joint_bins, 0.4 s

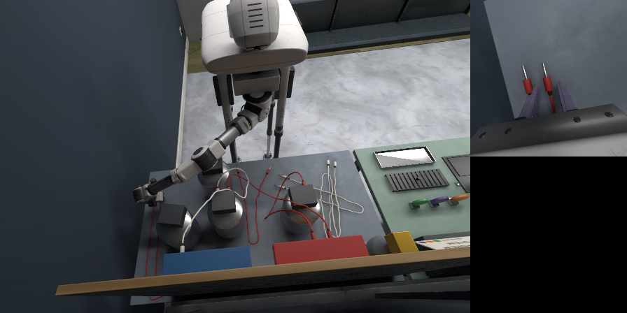R joints 42 92 127 47 -137 -69 105, 504 -590 768, -29 -1 -96, 0 100 0, 34. Torso joints 641. Base. Camera 1007 -96 1910, -54 -3 -84, 8 99 -9

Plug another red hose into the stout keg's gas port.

127 123 121 127 138 127 125 0 125 128 128 128
